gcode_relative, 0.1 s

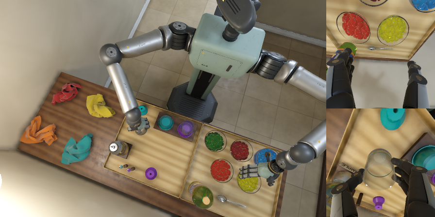R 535 -297 124, 0 0 -100, -66 75 0, 67, tips 0 -45 145, 23 32 146, 0 39 146, -23 34 147. L 582 391 251, 42 0 -91, 0 100 0, 126, tips 0 76 145, 23 -74 147, 0 -74 147, -23 -74 147. Base. Camera 652 -85 1232, -25 -10 -96, -36 93 -1

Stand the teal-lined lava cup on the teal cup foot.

T1 G91 G1 X-1.1 Y1.6 Z10.2 A0.0 B0.0 C0.0 S52.1
